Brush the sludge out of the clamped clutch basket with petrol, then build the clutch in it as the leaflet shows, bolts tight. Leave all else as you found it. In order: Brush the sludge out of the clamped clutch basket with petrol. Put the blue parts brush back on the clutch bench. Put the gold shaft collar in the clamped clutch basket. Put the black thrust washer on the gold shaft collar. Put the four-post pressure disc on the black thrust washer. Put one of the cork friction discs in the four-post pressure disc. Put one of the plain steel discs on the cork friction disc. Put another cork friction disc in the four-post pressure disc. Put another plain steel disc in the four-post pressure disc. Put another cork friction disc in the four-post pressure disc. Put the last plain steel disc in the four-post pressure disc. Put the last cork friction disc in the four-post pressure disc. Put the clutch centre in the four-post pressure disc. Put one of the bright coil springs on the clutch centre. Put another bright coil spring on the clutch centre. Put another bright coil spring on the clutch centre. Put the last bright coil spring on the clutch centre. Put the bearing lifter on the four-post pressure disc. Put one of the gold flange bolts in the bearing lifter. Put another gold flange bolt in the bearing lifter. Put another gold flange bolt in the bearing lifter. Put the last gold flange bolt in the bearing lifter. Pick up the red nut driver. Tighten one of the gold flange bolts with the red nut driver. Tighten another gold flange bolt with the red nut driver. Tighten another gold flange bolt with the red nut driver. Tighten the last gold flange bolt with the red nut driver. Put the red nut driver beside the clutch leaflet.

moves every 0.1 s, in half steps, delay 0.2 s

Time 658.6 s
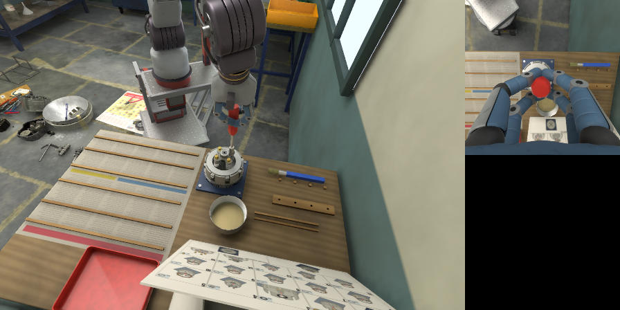C551 R503597359507596529598499480000t520493644i518505644m482508646r482500641e463511423

R499492504508566498500t498526483i500465471
R499492504508564498500r500528478
R499492504508542498500m500453465
R499492502508518498500r500527478
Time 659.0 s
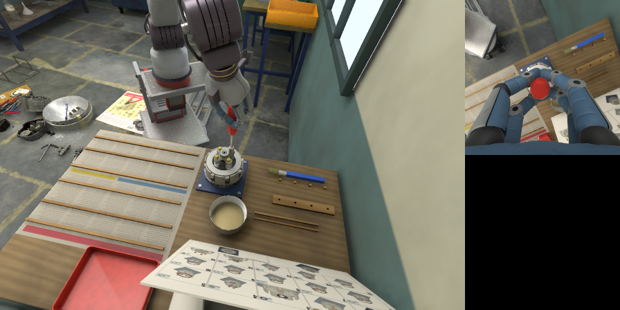C551 R503597359519596522579498439000t520492644i518501644m482513646r482505640e458507427

Rt498528482i500468472
R501492502m500450464
Rm500451465
Rt499520489i500478483m500460476r500515489
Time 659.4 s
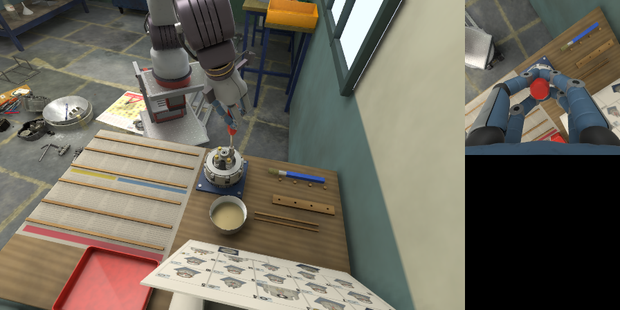C551 R503597360522595522572499430000t519491644i518500644m482515648r482507639e457506429

Rt499504498i500499497m500483492r500493502
Rt499491502i500516502m500502498r500476507
Rt499491502i500520503m500504499r500472508
Rt499492501i500521503r500469508
Rt499499500i500510502r500470507
Rt499503499i500502501r500471507
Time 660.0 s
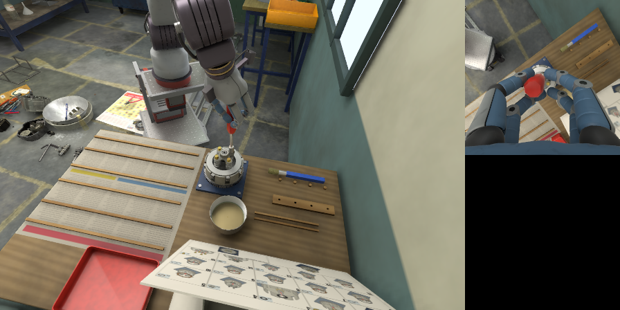C551 R503597360523595522571499430020t519478648i518514646m482517646r482496642e457506428

Rt499503500r500488503
Rt500502500i500498500r500505500
R500500500500498500500r500511499
R500500500500480500500
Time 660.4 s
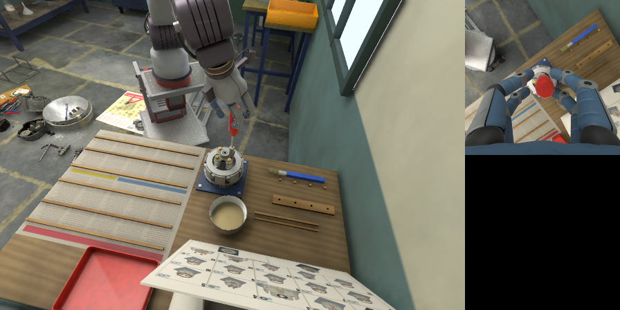C551 R503596360523595523571500429025t518480647i518520647m482519647r482469648e457506428

R502500499500458500500r500506499
R504502499500428500500
R504502499498402501500
R504502499498390501500
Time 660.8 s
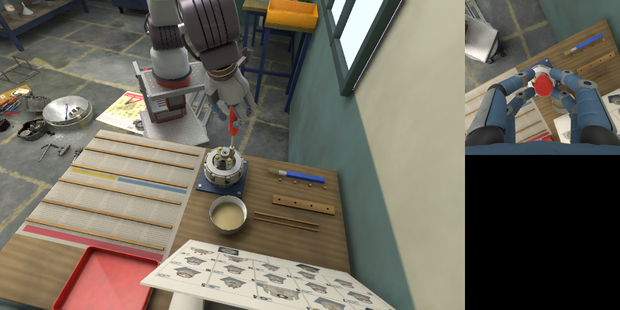C551 R503596360518595527585500447022t518481647i518519647m482519647r482480647e458508426

R504500501500390500500
R505500503501390502500
R505500503499388502500
R503500503498388501500
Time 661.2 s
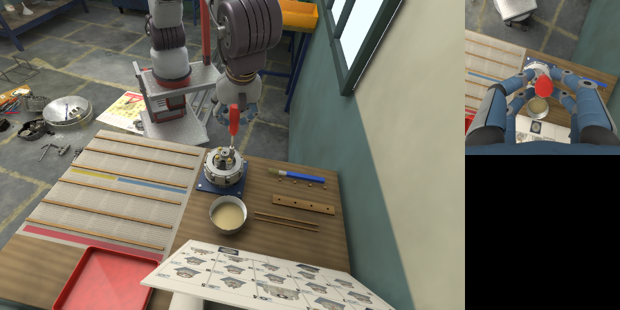C551 R503596360493595531597499524022t518481647i518519647m482519647r482481647e465513421

R503500503500388500500
R503500503500388500500
R501500504498396501500
R499498504498434501500
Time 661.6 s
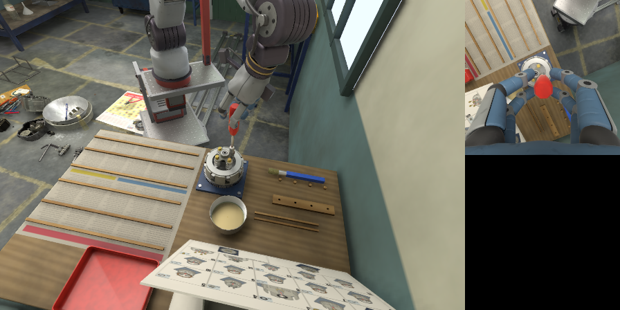C551 R503596360472595515546500589022t518481647i518519647m482519647r482481647e471513425

R501500502
hold
hold
Rt500503500i500497500m500498500r500503500
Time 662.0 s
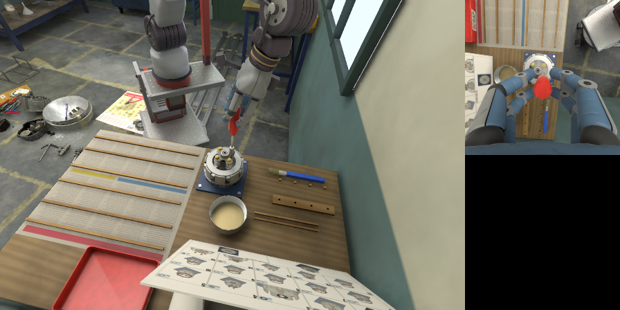C551 R503596360468595502508500600022t518481647i518519647m482519647r482481647e471509431

Rt500506500i500494500m500494500r500506500
hold
Rt500506500i500494500m500494500r500506500
Rt500506500i500494500m500494500r500506500
Rt500506500i500494500m500494500r500506500
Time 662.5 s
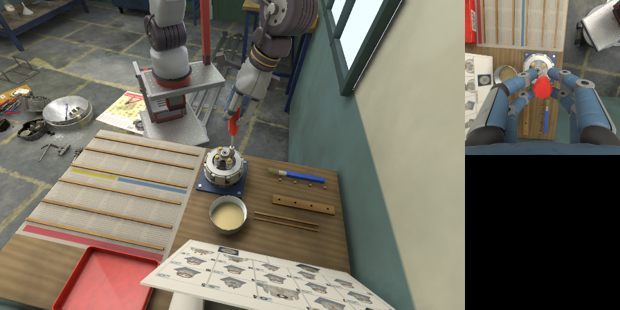C551 R503596360468595503509500600013t518486647i518515647m482515647r482485647e471509431

Rt500501499i500497499m500499499r500504499
Rt500513493i500481490m500481490r500519490
Rt500524485i500465477m500465477r500534477
Rt500532478i500456465m500455465r500544464
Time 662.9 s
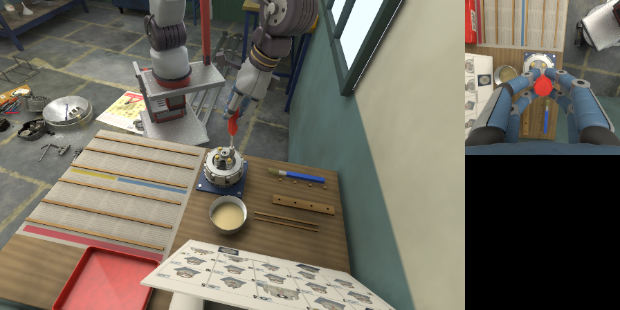C551 R503596360468595503509500600005t518490648i518511648m482512648r482489648e471509431

Rt499529480i500458467m500456466r500544465
Ri500460468
Rt498526482
hold
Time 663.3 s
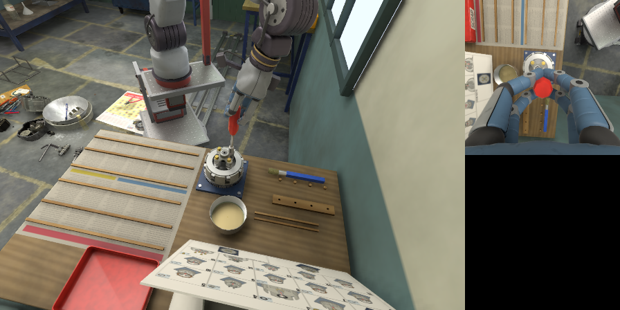C551 R504597360469595503509500600000t520496644i518506645m482511646r482490647e471509431

hold
hold
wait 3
R496498499500512506500
R496498499502524506500
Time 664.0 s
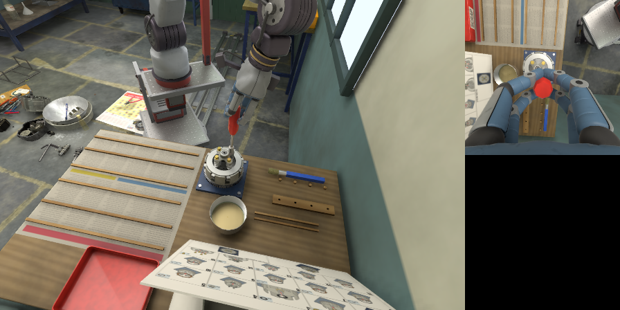C551 R504597360470595503509500600000t520496644i518506645m482511646r482490647e471509432

R495500497501538504500
R495500497501550504500
R496500499502556506500
R496500499502558506500
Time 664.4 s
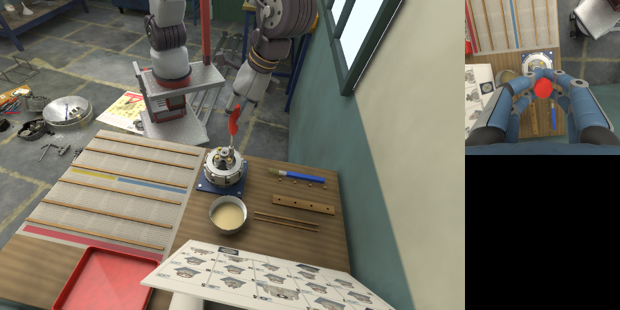C551 R504596360472595509530500595000t520496644i518506645m482511646r482490647e471510429

R494498500504558505500r500543467
R494498502504554507500
R494498502504538507500
Rt499526482r500540469
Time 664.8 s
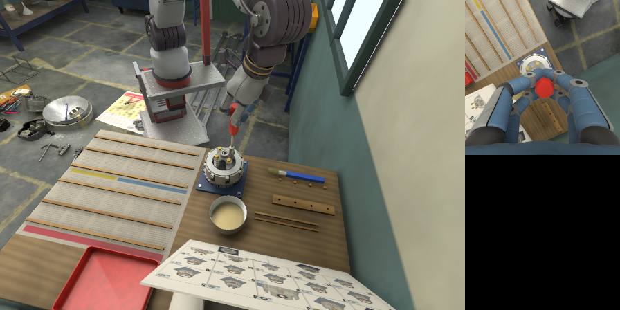C551 R504597359479596519564499576000t519496644i518506645m482512647r482493645e470512425

Rm500454465
hold
R495498506508508512500
R493498506509520510500
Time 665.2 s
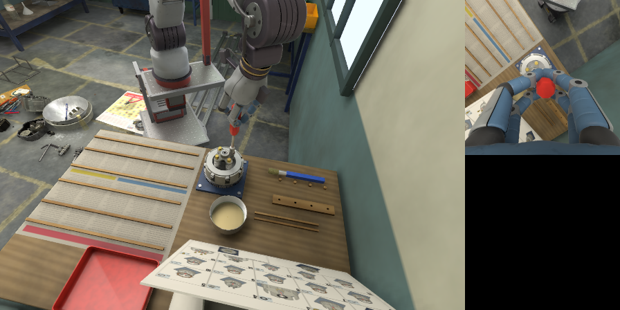C551 R504597359482596520571499570000t519496644i518505645m482513647r482494645e469512425

R493498506509534510500
R491498505509550510500
R493498506511562509500
R492496507514568511500
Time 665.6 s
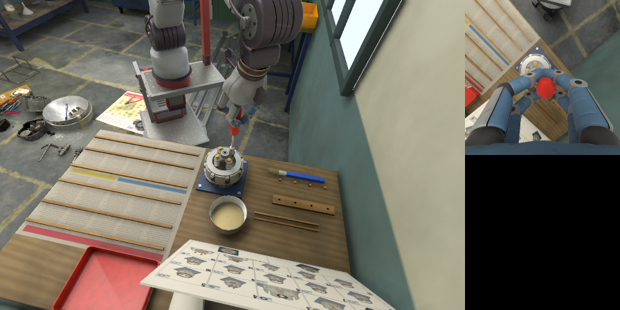C551 R504597359486597522580498560000t520496644i518506645m482512647r482496644e468512424

R493496506515570510500i500460467m500455466
R492494509517570508500
R495494510517566508500r500535471
R497494511519546507500t499526482r500535471
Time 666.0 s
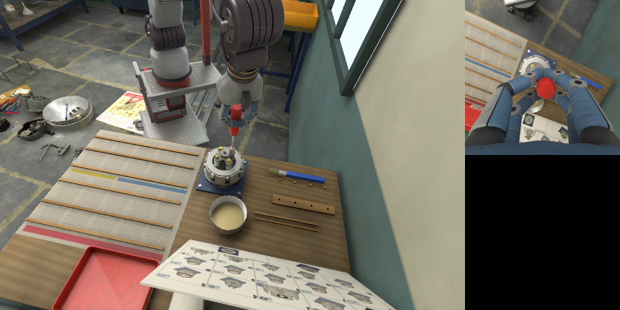C551 R504597358497597525598497521000t520496644i518505646m482511646r482498643e465512424

hold
R500494513
hold
Ri500462468r500533472
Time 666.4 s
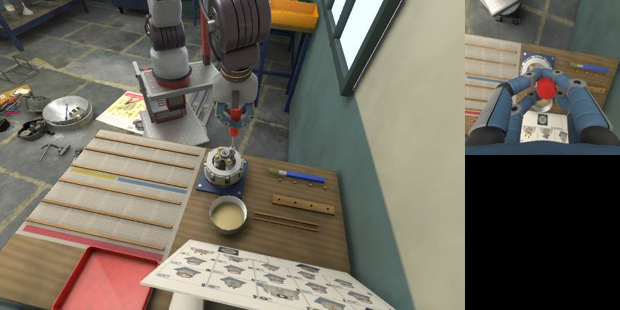C551 R503597358502597523600498501000t520496644i518504645m482511646r482500643e463510425

Rt499519488i500471479m500465477r500524482
Rt499502498i500493494m500487493r500502497
R500494513521510502500t499489502i500510501m500504500r500485503
Rt499488503i500513501m500507501r500482504
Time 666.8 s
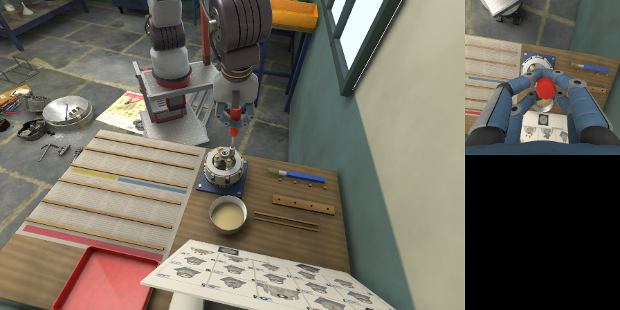C551 R503597358501597523600499500000t520495644i518505646m482511646r482500643e463510425

Rt499491502i500516502m500508501r500479505
Ri500516501r500476506
Ri500506500m500502500r500489502
Ri500499500r500500501
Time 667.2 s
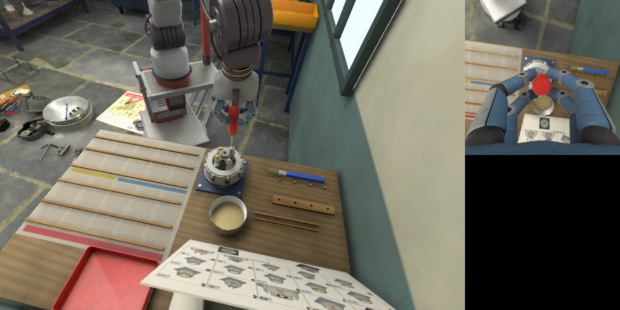C551 R503596360501596528600499498017t518483647i518517647m482517647r482484646e463511424

Rm500499500r500505499
R500500500500498500500
R502500501494482500500i500498500r500503499
R502498501487462500500
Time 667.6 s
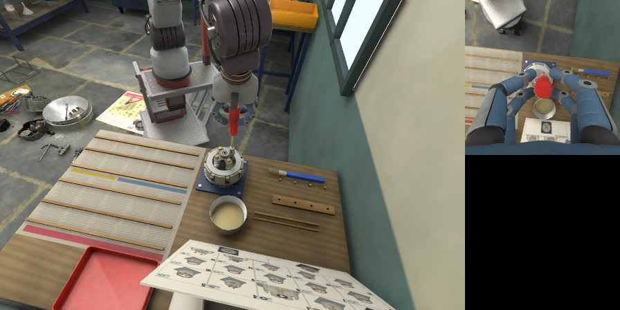C551 R503596360502595532600500496019t518483646i518518647m482518646r482481647e464512422

R501498504476440497500
R501498504468422491500
R501496504469412486500
R499498502472410483500
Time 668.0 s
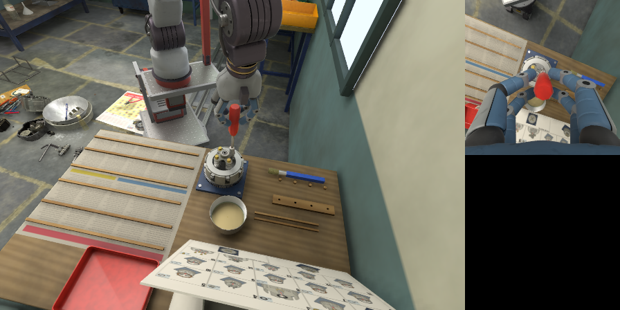C551 R503596360495598519595499530018t518483646i518517647m482517646r482483646e464510426

R499498502481408487500
R499496502492406494500
R500500500498404499500
R500498500500404500500
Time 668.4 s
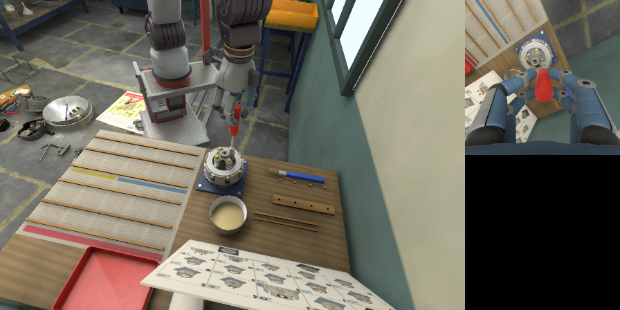C551 R503596360500600501562500578018t518483646i518517647m482517646r482483646e460503437

R500500500500404500500
R500500500500410500500
R500498500500444500500
R500500500
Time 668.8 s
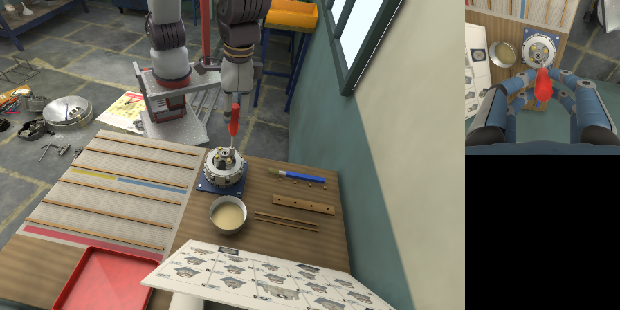C551 R503596360500600500487500599018t518483646i518517647m482517646r482483646e460503438

hold
hold
Rt500501500i500499500r500501500
Rt500504500i500495500m500496500r500504500
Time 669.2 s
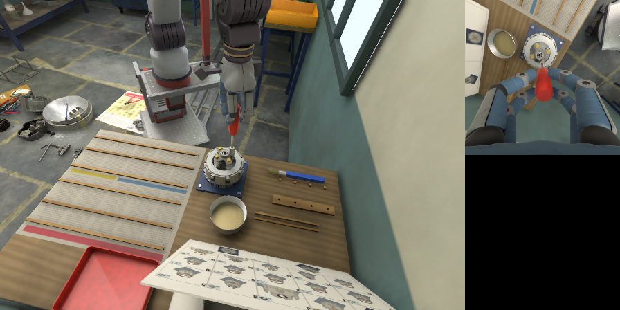C551 R503596360500600500471500596018t518483646i518517647m482517646r482483646e460503437

Rt500505500r500505500
Rt500505500i500495500m500495500r500505500
Rt500504500i500496500m500495500r500505500
Rt500506498i500491497m500491497r500509497
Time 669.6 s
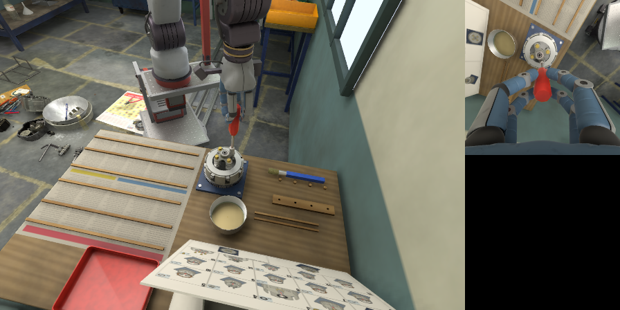C551 R503596360500600500471500596012t518486647i518514647m482515646r482485647e460503437

Rt500501500i500499500m500499500r500501500
Rt500502499i500496499m500497499r500503499
Rt500509496i500487494m500487494r500513494
Rt500515493i500478488m500478489r500522489
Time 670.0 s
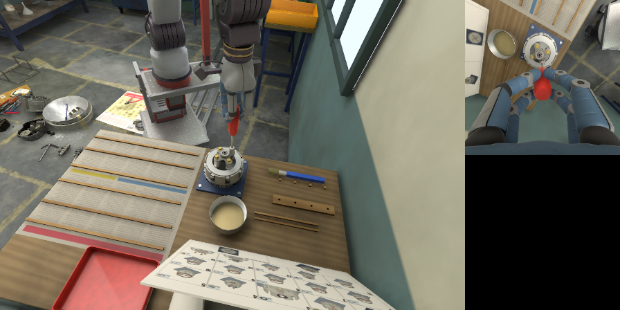C551 R503596360500600500471500596003t518491646i518509646m482510646r482490646e460503437

Rt500512494i500482490m500482491r500518491
Rt500508496i500487494m500488494r500513494
Rt500505498i500491496m500492497r500509496
Rt499503499i500493498m500494498r500507498
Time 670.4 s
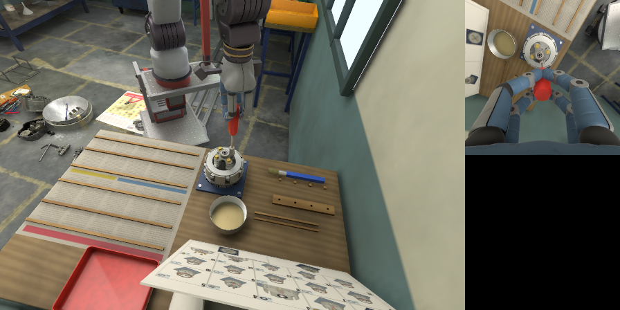C551 R503596360500600500471500596000t519494645i518506645m482506644r482494645e460503437

R500498500t499502499i500495498m500496499r500505498
R500488500t499501500i500497499m500497499r500503499
R500476500t500501500i500498499m500498500r500502499
R494472495t499500500i500499500m500499500r500501500
R487476491500502500500i500500499m500500501r500501500
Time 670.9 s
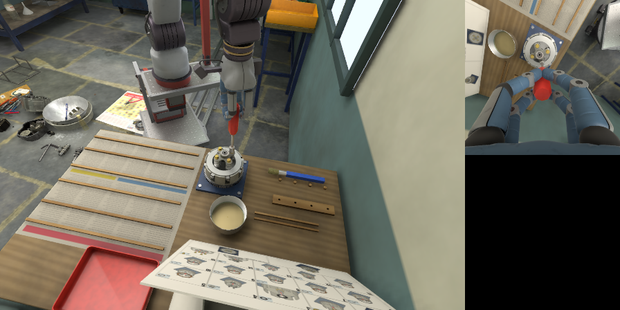C551 R503594360500600500471500596000t519493646i518506646m482507645r482493645e460503438

R473486481500506500500t499499500i500501500r500501500
R462496471500510500500m500501500r500500499
R460504470500510500500r500499500
R468508476500508500500
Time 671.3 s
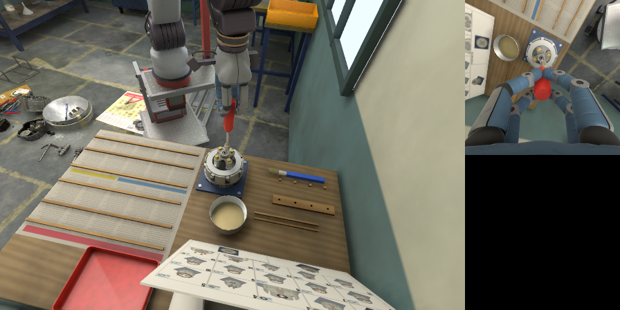C551 R499590357500600500474500597000t519492646i518507646m482507646r482492646e458502438

R481508485498506501500
R492504494r500501500
R498500499
hold
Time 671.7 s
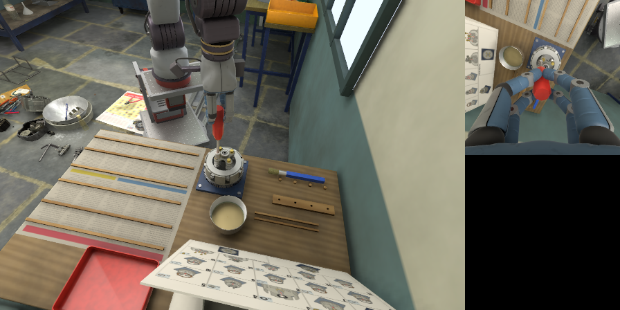C551 R493592353500600500479500598000t519492646i518508646m482508646r482491646e457503435

R500500500
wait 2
R497498503506500498500
R495498506510500497500
hold
